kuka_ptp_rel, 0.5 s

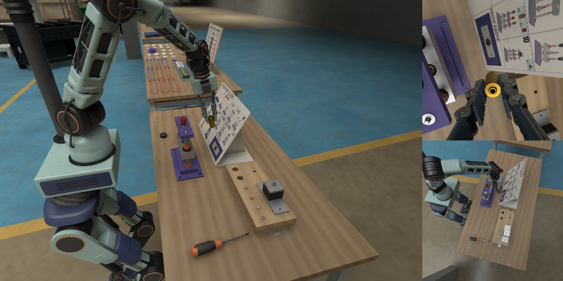R joints 31 26 60 113 -37 49 -41, 485 128 247, 19 -1 -98, 98 -1 19, 22. Torso joints 359. Base. Camera 245 -754 699, 22 82 -53, 96 -26 0

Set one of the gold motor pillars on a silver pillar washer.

PTP_REL {A1 0.22, A2 -0.16, A3 0.13, A4 0.14, A5 0.12, A6 -0.09, A7 -0.10}
GRIP(11.1)
SET_base({forward -33.5, left -13.5, turn_left 0.00})
